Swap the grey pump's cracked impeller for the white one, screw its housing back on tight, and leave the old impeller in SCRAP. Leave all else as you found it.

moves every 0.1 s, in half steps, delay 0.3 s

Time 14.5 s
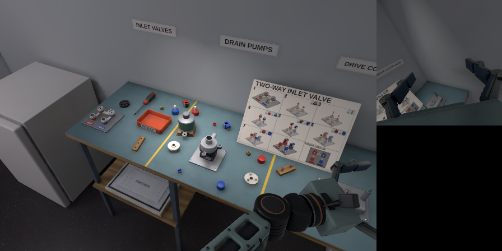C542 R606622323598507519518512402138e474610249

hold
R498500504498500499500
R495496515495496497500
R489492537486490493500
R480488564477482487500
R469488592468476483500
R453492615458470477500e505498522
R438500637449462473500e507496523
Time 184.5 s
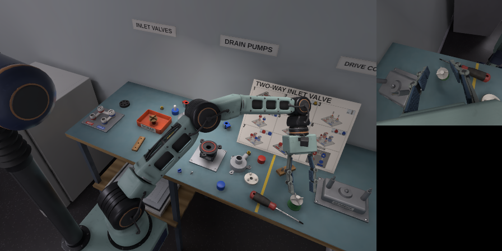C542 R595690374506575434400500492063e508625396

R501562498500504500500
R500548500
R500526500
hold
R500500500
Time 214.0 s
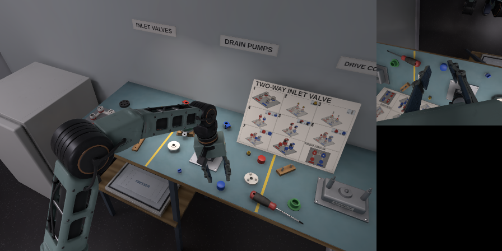C542 R525687381524597489403524499052e448591332

R568528400447438490500
R560524413453444491500
R547520430461454492500
R532516453472468493500
R512508479488486497500
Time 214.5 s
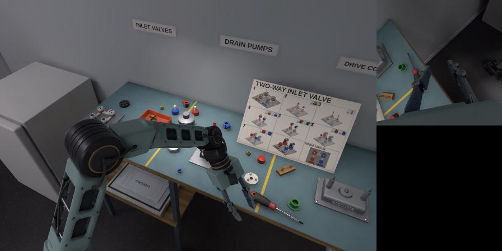C542 R544694353546581463424513436052e452593334

hold
R500500500500500500500
hold
hold
hold
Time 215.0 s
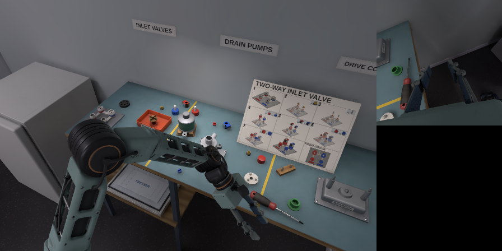C542 R551697343558571459442500419052e452593335

B501500500
B508502500
B521505500
B536508500
B547511500
B554512499
B554512499
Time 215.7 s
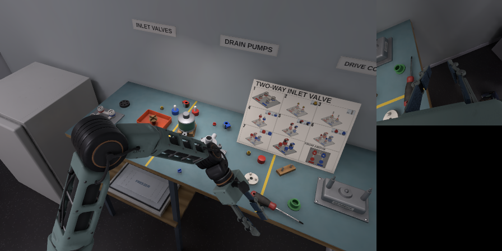C542 R552697348558571459442500418052e453593339

B549511500
B539509500
B526506500
B511503500
hold
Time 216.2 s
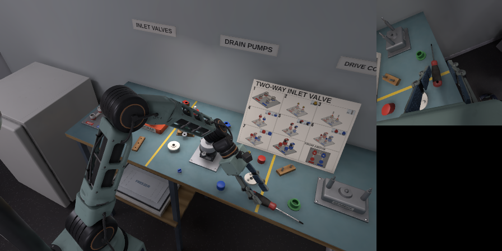C542 R560697375558571459442500419052e460593365

hold
hold
hold
hold
R504522495
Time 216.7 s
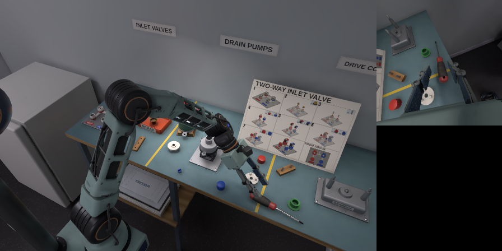C542 R561697380558571459442500419052e462593372

R508544493
R511554492
R510550494
R508544493
R507536495
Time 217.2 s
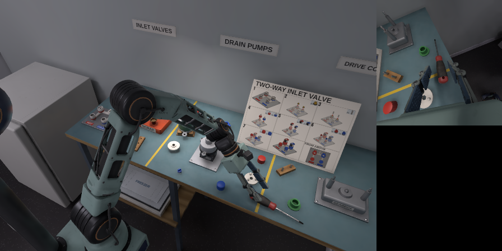C542 R562703379558571459442500419052e464595374

R504520495
hold
hold
R499500502500500500460
R499500502500500500460
